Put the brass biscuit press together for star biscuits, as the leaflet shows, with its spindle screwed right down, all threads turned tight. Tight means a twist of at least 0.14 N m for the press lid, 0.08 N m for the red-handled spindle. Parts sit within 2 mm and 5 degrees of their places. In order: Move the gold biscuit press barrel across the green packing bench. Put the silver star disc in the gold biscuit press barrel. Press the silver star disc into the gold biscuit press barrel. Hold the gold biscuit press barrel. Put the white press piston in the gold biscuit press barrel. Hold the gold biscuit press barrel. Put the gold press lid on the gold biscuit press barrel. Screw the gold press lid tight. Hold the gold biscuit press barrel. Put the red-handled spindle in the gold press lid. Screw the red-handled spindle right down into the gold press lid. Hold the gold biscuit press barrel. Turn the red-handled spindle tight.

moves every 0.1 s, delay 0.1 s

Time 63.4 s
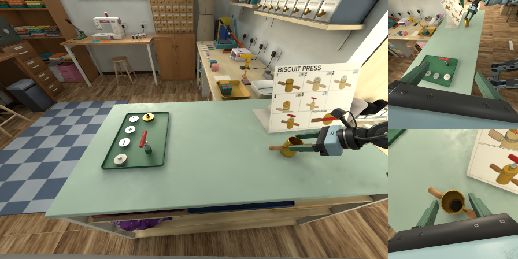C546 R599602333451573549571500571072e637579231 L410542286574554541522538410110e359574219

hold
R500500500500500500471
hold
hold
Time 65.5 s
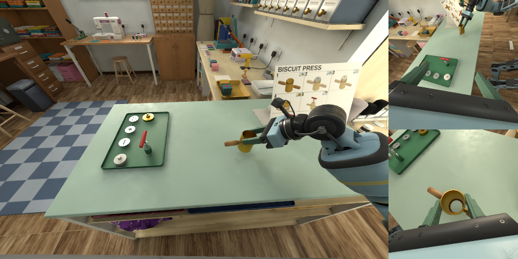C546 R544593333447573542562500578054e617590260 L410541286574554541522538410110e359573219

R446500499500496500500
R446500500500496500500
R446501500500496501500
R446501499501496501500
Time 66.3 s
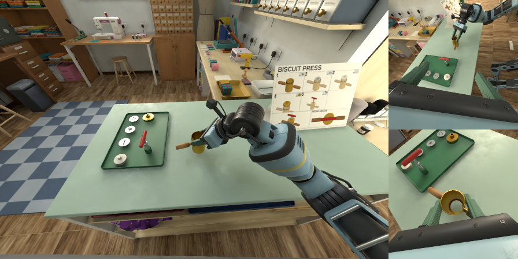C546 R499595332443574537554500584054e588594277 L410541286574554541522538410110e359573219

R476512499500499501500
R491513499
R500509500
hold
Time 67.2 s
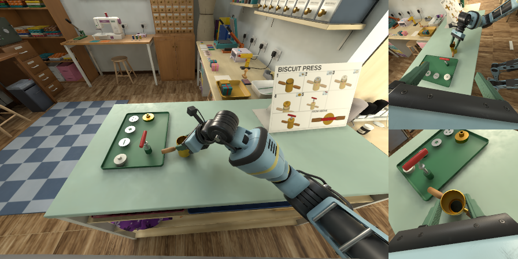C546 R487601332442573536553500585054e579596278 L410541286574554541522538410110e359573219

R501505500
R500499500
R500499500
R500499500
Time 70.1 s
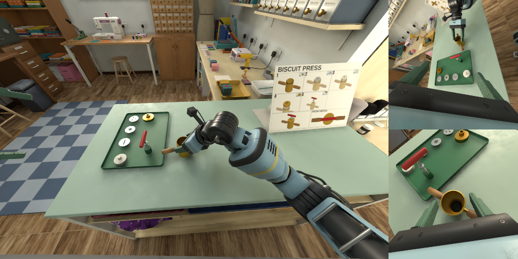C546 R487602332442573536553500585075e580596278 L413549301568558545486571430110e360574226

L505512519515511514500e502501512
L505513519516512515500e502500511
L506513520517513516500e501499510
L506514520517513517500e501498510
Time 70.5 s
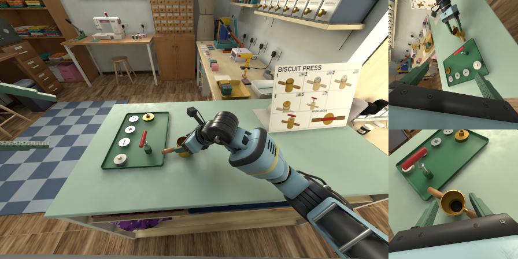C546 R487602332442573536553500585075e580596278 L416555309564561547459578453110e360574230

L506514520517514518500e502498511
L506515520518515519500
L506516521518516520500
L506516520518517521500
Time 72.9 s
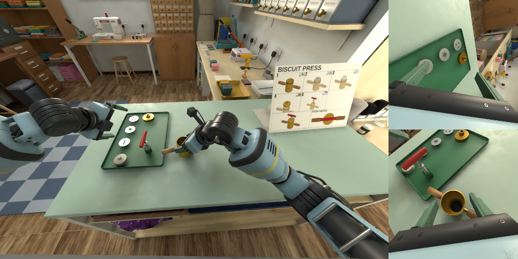C546 R487602332442573536553500585075e580596278 L424592349511571570554437556110e365560255

L497507505505517523500e500493503
L496506505505516522500e500494502
L496506504504515520500e500494502
L496506503503514519500e500495502
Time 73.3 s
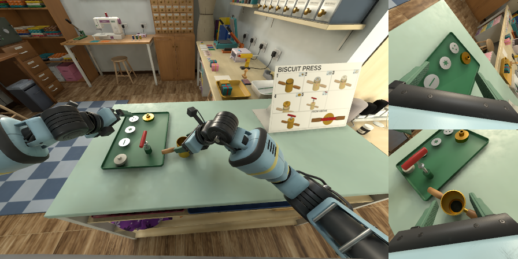C546 R487602332442573536553500585075e580596278 L422595351505567574587460530110e365556256

L497505503503512518500e500496502
L497504503503511516500e501497502
L498504503502510514500e500497501
L497504502502509512500e500496501
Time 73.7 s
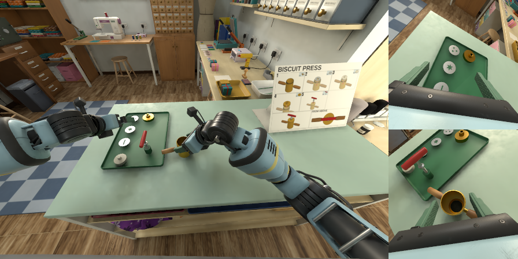C546 R487602332442573536553500585075e580596278 L421597353502565576597481514110e365555257

L498503501502508511500e500496501
L498502501501506509500
L499501501501505507500
L499502501501504505500
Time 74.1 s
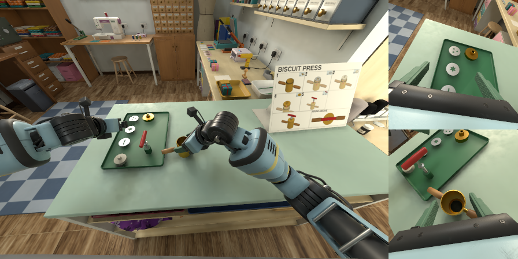C546 R487602332442573536553500585075e580596278 L420598353500564577600496503110e365554257

L499501500500502503500
hold
hold
L500500500500500500500
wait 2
L501505504500500500491
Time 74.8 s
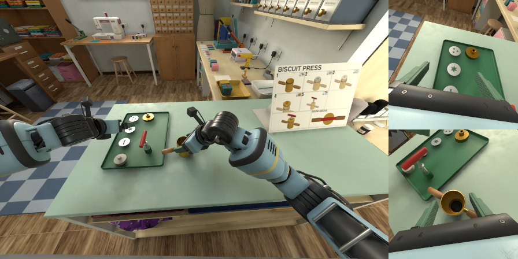C546 R487602332442573536553500585075e580596278 L420598353500564577600500500110e365554257

L503510508500500500469
L504514511
L504516513500500500470
L504516512
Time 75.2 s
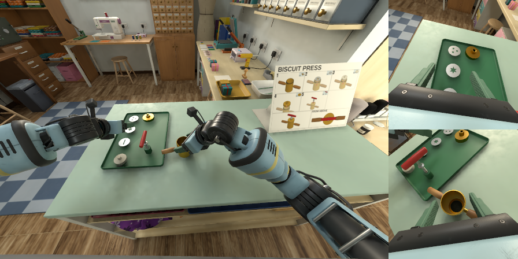C546 R487602332442573536553500585075e580596278 L421602356500564577600500500079e367555260

L503515510501500500494
L502516510
L501517509
L501515508
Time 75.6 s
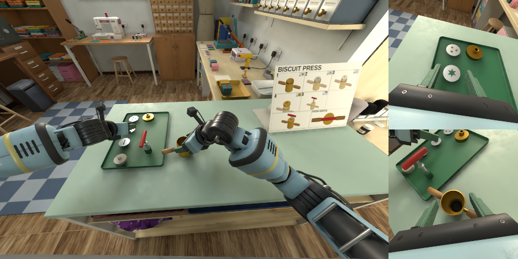C546 R487602332442573536553500585075e580596278 L422609361500563578600500500059e370559263

L500512506
L500507503
hold
hold
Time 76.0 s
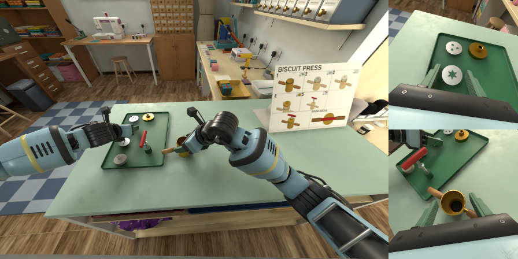C546 R487602332442573536553500585075e580596278 L423614364500563578600500500059e372562265

L500500500500500500479
hold
hold
hold
hold
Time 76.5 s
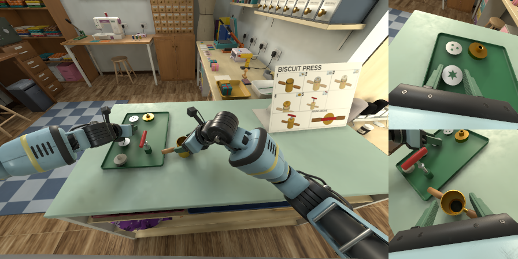C546 R487602332442573536553500585075e580596278 L423614364500563578600500500046e372562265

hold
R502494498 L500493500e499492501
R504487497 L500484499499500500500e498488501
R506482497500499500500 L503473497499501500500
R509482497500497501496 L508466494499502500500
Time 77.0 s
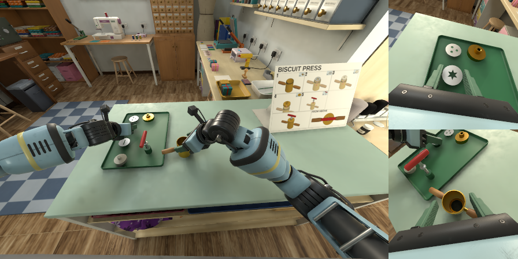C546 R488599332442573536553500585075e580596279 L423611364500563577600500500046e371559266

R513486500500493503500 L517460489500503500500
R517493503500489504495 L527459482500504500500
R518499505501487505500 L534464477500505500500
R517503506501485506496 L538470475500505500500
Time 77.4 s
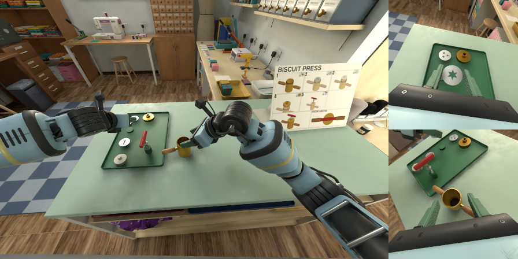C546 R494593332436571530544502590067e586593279 L430595359504563577600500495046e370553265

R514506506500484506500 L541476473500506500500
R513505505500485506496 L543480471500507500500
R512505504501485506500 L544484470500507500500e513492516
R512505504501485506496 L545487470499507500500
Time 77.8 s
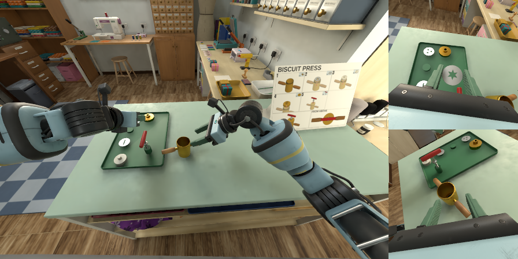C546 R501596334424564512519504598059e592593276 L450582345512563577599500485046e374549271

R512506504501485506500 L545492469499507500500
R512506505501485506496 L545497469500506500500
R513506505501485506500 L545504469500505500500
R515507506501485506500 L544512470500505500500
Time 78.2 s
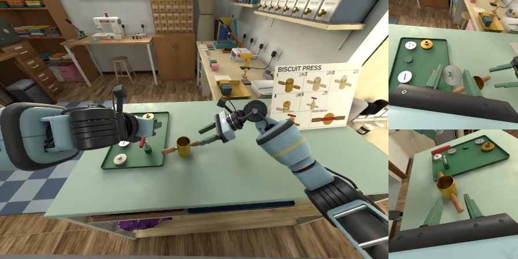C546 R506598336418558497499503600051e592593277 L467579333518563575597500477046e381549278

R517509507501485505500 L538523474500505500500
R517509507501486505500 L530531480500504500500
R514507506500490504500 L517529488
R511506505500494502500 L507522495500501500500
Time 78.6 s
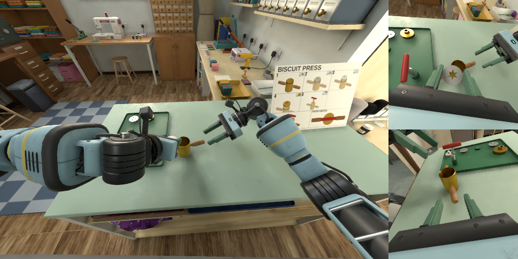C546 R513601338416551479476501597051e588590280 L483588321523564574595500470046e393556287

L502512498
R501501500
R500500499500500500500 L500500500
hold
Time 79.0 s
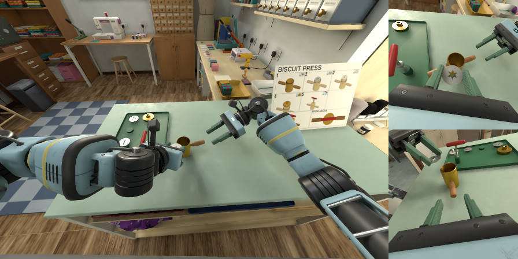C546 R515603340417549474471500596051e587588282 L485594320524564574595500469046e395560287

hold
L502499506
L505498512
L510498521
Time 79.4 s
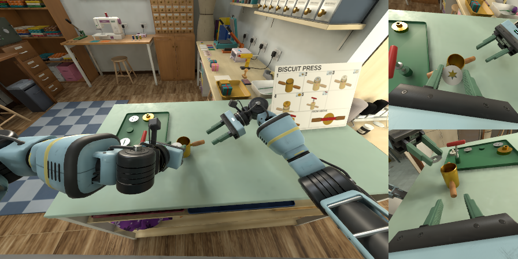C546 R515603340417549474471500596051e588588282 L486594322524564574595500469046e395559287

L513499527
L511504523
L507508515
L503509507
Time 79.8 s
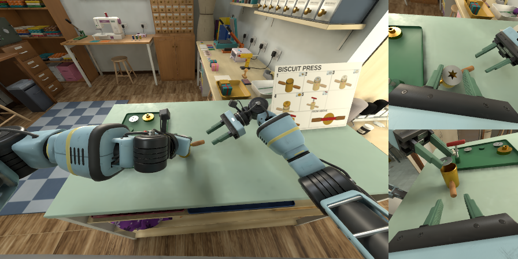C546 R515603339417549474471500596051e587588282 L490595332523564573595500469046e400559290

L501507502
L500505500
hold
hold
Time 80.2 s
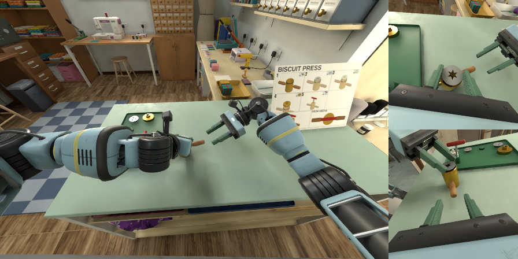C546 R515603339417549474471500596051e587588282 L491598333524563574595500469046e401561290

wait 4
L500500499
hold
hold
L500500500500500500514
hold
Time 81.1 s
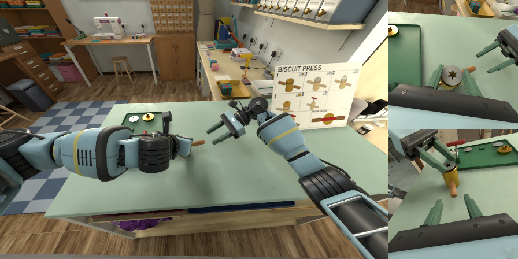C546 R515603339417549474471500596051e587588282 L491598332524563574595500469046e400561290

hold
hold
hold
hold
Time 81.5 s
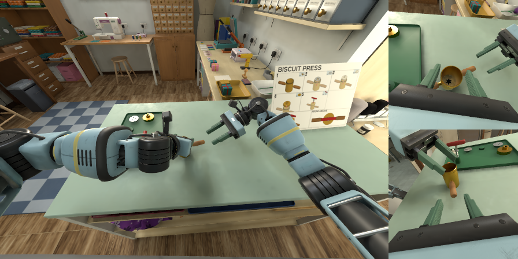C546 R515603339417549474471500596051e587588282 L491598332524563574595500469060e400561290

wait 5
R495502499500500500495 L500492499499500500500
R489504498500499500485 L498484499498501500497e496486501
R484506496 L487476498495501501500e488476498
R482507495500499501500 L474472496491501503500e477474492
